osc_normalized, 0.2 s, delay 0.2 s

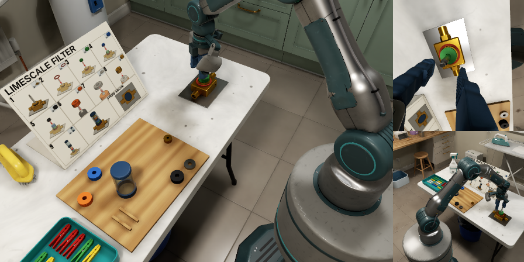R 631 -30 110, 0 0 -100, -96 27 0, 50. Base. Camera -48 597 876, 49 -43 -76, -66 -75 0

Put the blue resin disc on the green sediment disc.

[-0.047, 0.341, -0.016, 0.000, 0.000, 0.000, -0.22, 0.000, 0.000, 0.000]
